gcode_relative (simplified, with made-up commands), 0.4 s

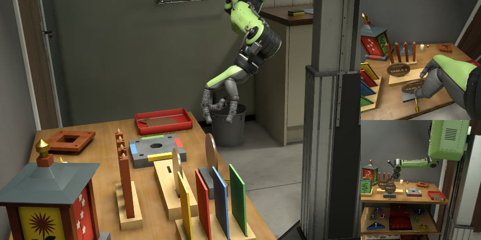R 382 -516 190, 43 -11 -90, -38 -92 -7, 21, tips 15 22 125, 15 74 126, 6 43 74, -10 40 66. Camera 1460 -637 603, -93 2 -36, 4 100 -6

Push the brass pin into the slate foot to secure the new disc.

G91 G1 X-6.4 Y14.2 Z-6.3 A2.8 B3.0 C-15.6 S11.8
M100 (thumb) 0.4 4.5 -1.0
M100 (index) 0.7 -6.6 -1.3
M100 (middle) 0.1 0.5 -1.4
